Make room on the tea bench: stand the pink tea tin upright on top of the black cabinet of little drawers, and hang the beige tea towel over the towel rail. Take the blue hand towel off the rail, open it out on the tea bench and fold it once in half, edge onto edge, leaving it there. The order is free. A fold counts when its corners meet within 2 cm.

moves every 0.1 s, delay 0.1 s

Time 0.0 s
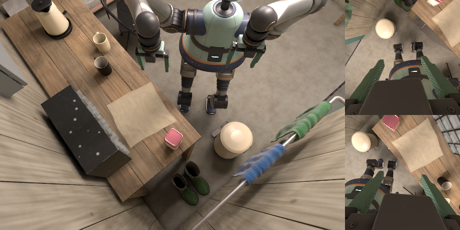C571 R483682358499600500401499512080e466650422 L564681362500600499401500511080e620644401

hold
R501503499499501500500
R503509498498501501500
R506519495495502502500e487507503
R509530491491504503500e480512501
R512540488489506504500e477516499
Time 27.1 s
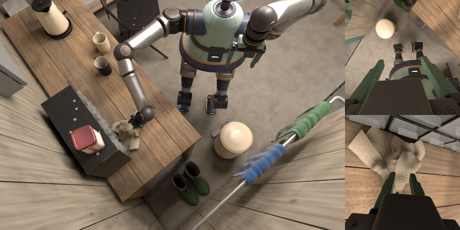C571 R441787334450586507441460570030e447704392 L564681362500600499401500511080e620644401

R492509490509499514500e528519476
R493510490508499513500
R493512492506498510500
R493513495504499506500
R492515499e505519498
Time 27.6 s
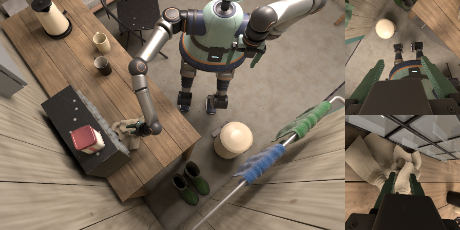C571 R437793330432571518451437561030e462714380 L564681362500600499401500511080e620645401

R491516502
R490513505500499500500
R491509506
R492506507500500500500
R493503506500500500470
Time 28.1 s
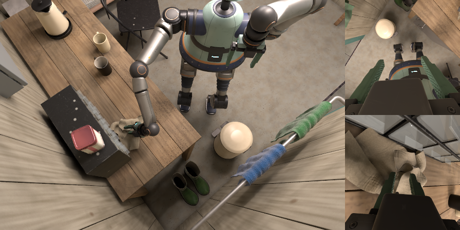C571 R433799332431570519452436560030e462720380 L564681362500600499401500511080e620644401

R495503504500500500500
hold
R499500501
hold
hold
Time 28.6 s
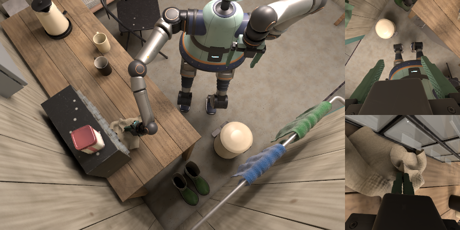C571 R431800333431569519452436560002e460720381 L564681362500600499401500511080e620644401

hold
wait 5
R500498500 L500498500
R500491500e500492500 L500491500e500492500
R500483500e500483500 L500483500e500483500
R500476500e500477500 L500477500e499478500
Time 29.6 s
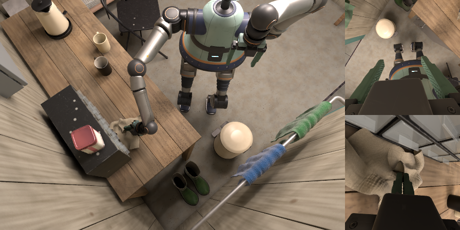C571 R431797333431569519452436560002e460719382 L564679362500600499401500511080e620643401

R500474500e499476500 L500474500e498479500
R500476500e499477500 L500476500e498480500
R500481500e500481500 L500481500e500481500
R500486500e502484499 L500485500e502480500
R500493500e503491499 L500492500e503485500
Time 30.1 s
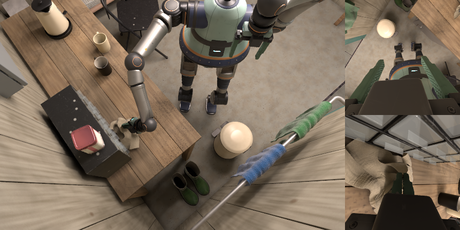C571 R431784333431570519452436560002e459706382 L564666362500600499401500511080e619632401

hold
hold
hold
hold
hold
R502495500499499499500 L498503499499501501490
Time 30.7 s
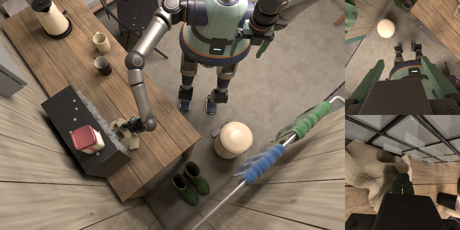C571 R431784333431570519452436560002e460704381 L564665362500600499401500511080e620628401

R506490500498497498500 L494507497497503502500e505502496
R512480499496494496500 L489513495494505503500e509504493
R518472498494491494500 L485518493491507504500e511506491
R522465498493488493500 L481523492488509505500e513508488
R524460498492487492500 L478526491487510506500e514509486
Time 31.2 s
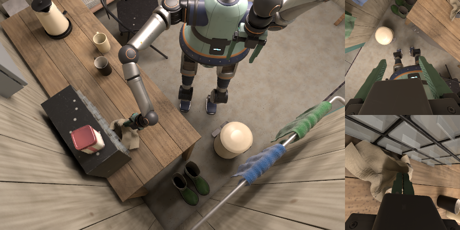C571 R436776332434574508443443559002e453696386 L559671360495599491402497518070e623630398

R526458498491487492500 L476526490486511507500e511507489
R528458497491486492500 L475526489486511507500e507505494
R527460498492486492500 L476526490487511507500e504503496
R527460497492486492500 L476527490487511507500e503502497
R527465497492486493500 L477525490487511507500
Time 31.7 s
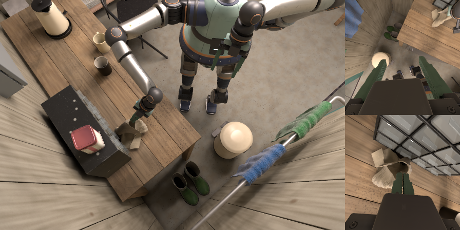C571 R449756331445582482424460551002e442683399 L548684355481594471407493537070e628633393

R528468496491485493500 L476525491486511506500
R528470495491485493500 L475526491486511507500
R529471495491485494500 L475526491486511507500
R528473496491485494500 L476524491487511507500
R529472496490485494500 L476524492487511506500
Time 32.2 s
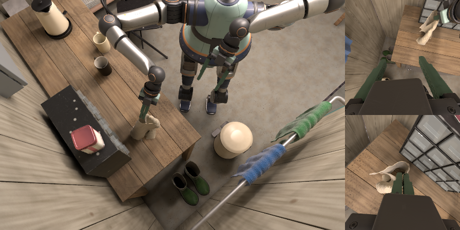C571 R465736328466582454407479530002e437679408 L534699350461579453419494558070e625634391

R529472496491485494500 L479521494488509505500e484502494
R529471496491485494500 L483517495490508505500e490508486
R529472496491485494500 L489511496494506504500e496510485
R529472496490485494500 L494506498497503502500e499509488
R527473497491486495500 L497501499498501501500
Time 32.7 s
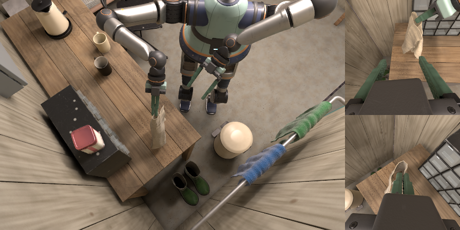C571 R481721326491574434400493506002e435678415 L524710347446566447430500571070e618636387

R524477498492488495500 L499500499
R520481499494490496500
R513488499496493497500
R506494499
hold
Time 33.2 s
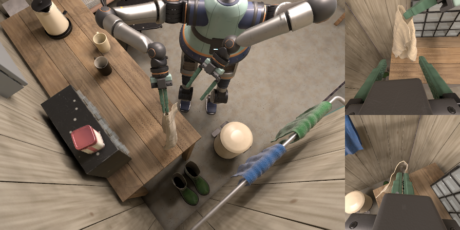C571 R493709324511565425401500486002e434679417 L523710346445564447431500572070e618637385

R500500500500499500500
Re500497502
hold
hold
hold
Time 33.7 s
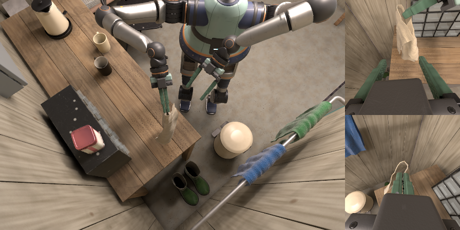C571 R493709324512564425401500484002e434678418 L523710346445564447431500572070e618637385

hold
hold
hold
hold
hold
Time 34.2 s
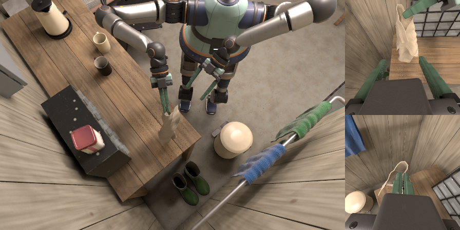C571 R493709324512565425401500484002e434678418 L523710346445564447431500572070e618637385

hold
hold
hold
hold
hold
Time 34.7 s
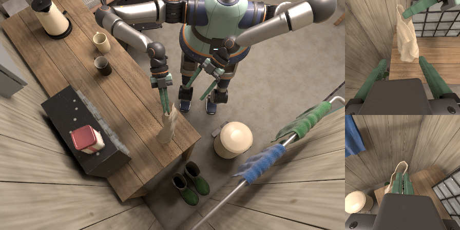C571 R493709324512565425401500484002e434678418 L523710346445564447431500572070e618637385

hold
hold
hold
hold
hold
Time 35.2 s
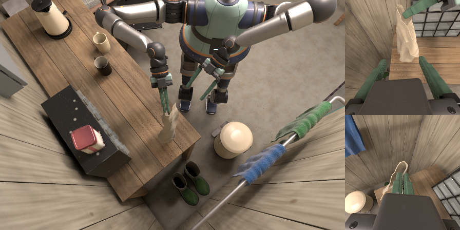C571 R493709324512565425401500484002e434678418 L523710346445564447431500572070e618637385

hold
hold
hold
hold
hold
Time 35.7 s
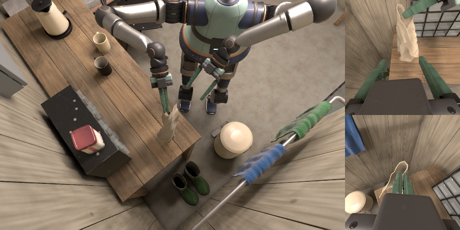C571 R493709324512565425401500484002e434678418 L523710346445564447431500572070e618637385

hold
hold
hold
hold
hold
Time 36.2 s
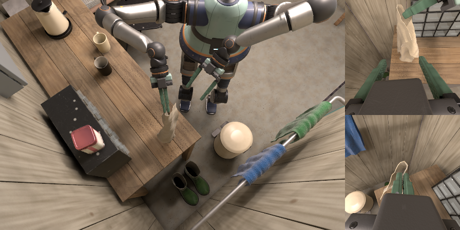C571 R493709324512565425401500484002e434678418 L523710346445564447431500572070e618637385

hold
hold
hold
hold
hold
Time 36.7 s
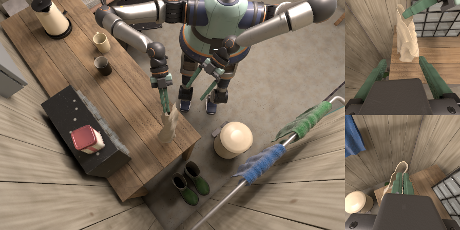C571 R493709324512565425401500484002e434678418 L523710346445564447431500572070e618637385

hold
hold
hold
hold
hold
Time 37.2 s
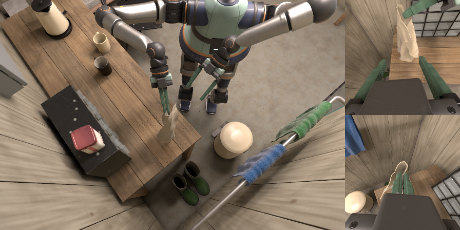C571 R493709324512565425401500484002e434678418 L523710346445564447431500572070e618637385

hold
hold
hold
hold
hold
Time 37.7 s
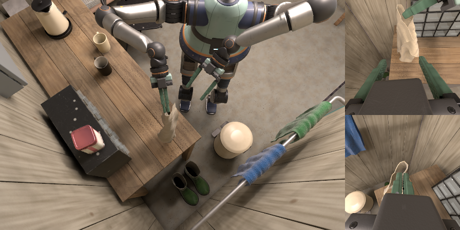C571 R493709324512565425401500484002e434678418 L523710346445564447431500572070e618637385

hold
hold
hold
hold
hold
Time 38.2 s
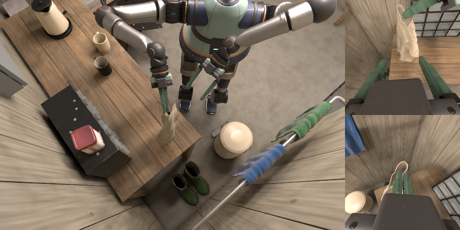C571 R493709324512565425401500484002e434678418 L523710346445564447431500572070e618637385

hold
hold
hold
L497502498499501501510
L493504494497501503500
L487508489494502506500
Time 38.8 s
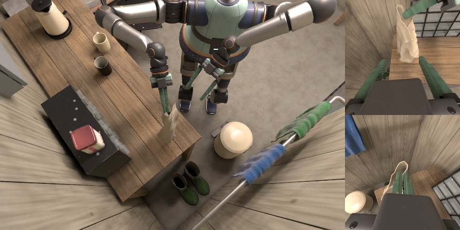C571 R493709324512564425401500484002e434678418 L522711346444564447431500572071e618638385

L481510484492503509500
L475513481491504511500
R500500500 L473513480490504512500
L472514479490503511500
L473512479492502508500
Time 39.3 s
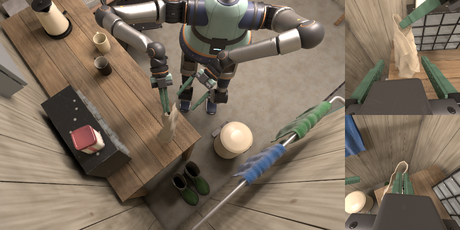C571 R493709324512565425401500484002e434678418 L511717338432546443435500576080e614654369

L473511479495502505500
L474510479
L475510479499500501500e477514497
L476509480
L478508482
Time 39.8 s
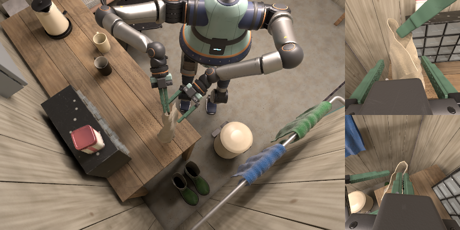C571 R493709324512565425401500484002e434678418 L497723326427535441437500578080e604669362

L482507485500500500460
L488505490499500501460
L493503494500500501460
L497501498500500500460
L500500499500500500460
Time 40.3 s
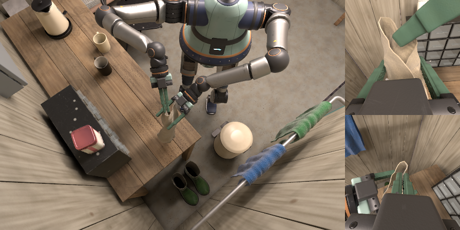C571 R493709324512565425401500484002e434678418 L488726320427534441437500578065e596675362

L500500500500500500490
L500500500500500500490
L500500500500500500490
L501499500500500500490
L501500500500500500490
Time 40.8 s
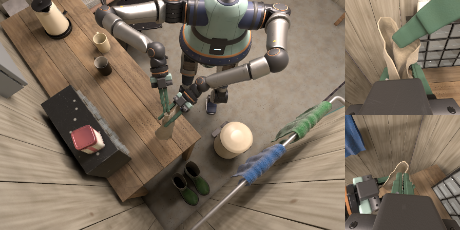C571 R493709324512564425401500484002e434678418 L488726319427534441437500578032e596675362

L500500500500500500490
L500500500500500500490
L500500500500500500492
L500500500500500500495
hold
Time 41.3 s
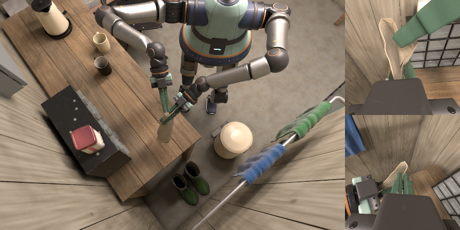C571 R493709324512564425401500484002e434678418 L488726319427534441437500578007e596675362

hold
hold
hold
L500500499500500500490
hold
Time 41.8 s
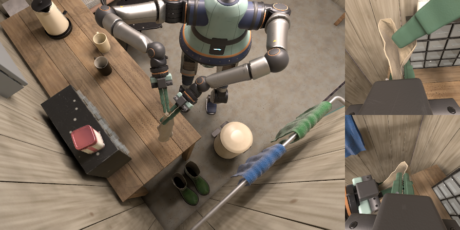C571 R493709324512564424401500484002e434678418 L488726319427534441437500578006e596675362

hold
hold
hold
hold
hold
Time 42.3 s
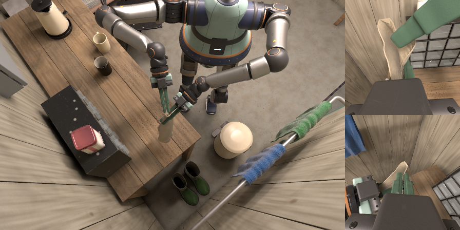C571 R493709324512564424401500484002e434678418 L488726319427534441437500578005e596675362

hold
hold
hold
hold
hold
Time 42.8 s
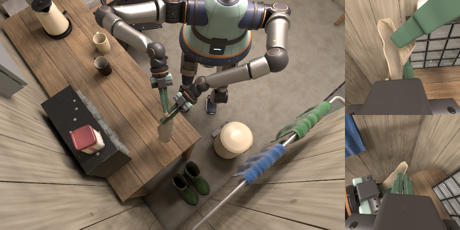C571 R493709324512564424401500484002e434678418 L488726319427534441437500578005e596675362

hold
hold
hold
hold
R499500501500500500538
hold
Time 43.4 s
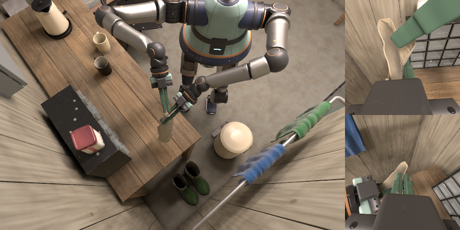C571 R493709324512564424401500484004e434678418 L488726319427534441437500578004e596675362

R500499500
hold
hold
hold
hold
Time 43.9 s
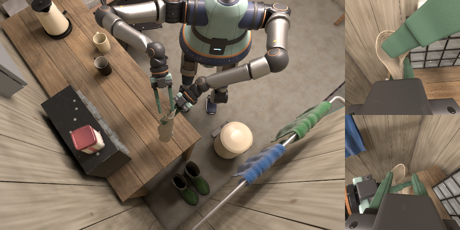C571 R493708324512564424401500484040e433678418 L488726319427534441437500578004e596675362

hold
R500500501
R499497505
R498492510 L501499500
R497486518 L504495497499499501500
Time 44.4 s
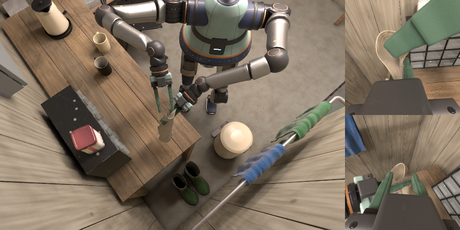C571 R493708326512564424401500484040e433678418 L488726319427534441437500578004e596675362

R495483525 L509489492498497501500
R491486531499501500500 L516480485497496502500
R487494533498501500520 L522473479497494504500
R483504533497502500500 L528467474496493505500
R481512530496502500500 L531463471495492505500
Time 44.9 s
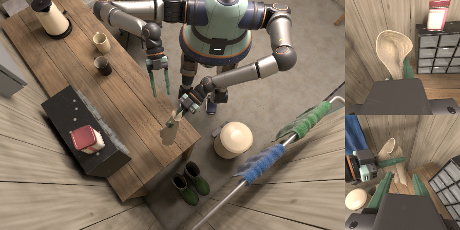C571 R488701341511562423401500486048e429682430 L496716311430528434432500573004e602672361

R485513522497502500500 L531462471495492504500e520484504
R490511515498501499500 L532462471495491504500e518485505
R495506507 L532462471495491504500e517487505
L533460472495492504500e518486506
L533459472495492503500
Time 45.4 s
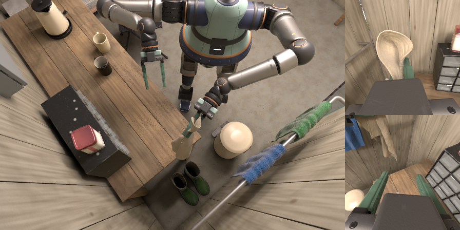C571 R482706350510558420401500488060e427693445 L513695296439516422421500562004e613665363

L532460474495493502500
L531460475495493502500
L532459475495493503500
L532459475496493503500
L532459475496493503500
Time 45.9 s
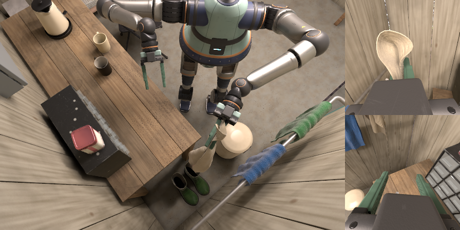C571 R482706350510559420401500488060e427693445 L530673281449506414414501551004e622658367

L532459475495493502500e504489508
L532459474495493502500e501489508
L532461474496493503500
L532465473496493502500
L532471471495493502500e498506496
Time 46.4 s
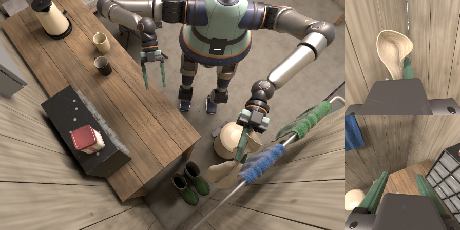C571 R482706350510559420401500488060e427693445 L548650267460496408408500540004e624653371

L532479469495494502500e497513491
R500500500 L534488464496494502500e493515489
L533493463496495501500e488516488
L528497467497495501500e485518488
L522498474498496501500e484519489
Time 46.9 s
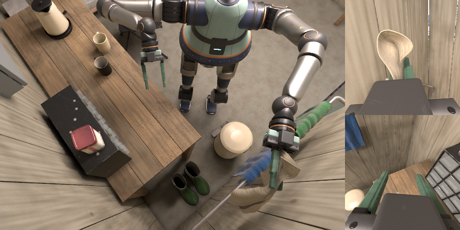C571 R482706350510559420401500488060e427693445 L565642249470488405405500531004e621658367

L515498483e487514493
L509498491499498500500
hold
hold
hold
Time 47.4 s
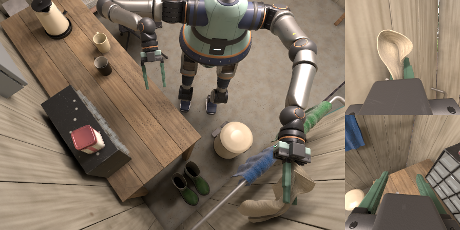C571 R482706350510559420401500488060e427693445 L570641242473486405404500527004e615664363

hold
hold
hold
hold
hold
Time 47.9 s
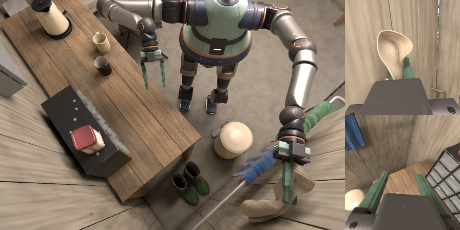C571 R482706350510559420401500488060e427693445 L570641242473486405404500527004e615664363

hold
L500504499500500500500
L499511498501500500500
L497521497502501499500
L495530496503501499500
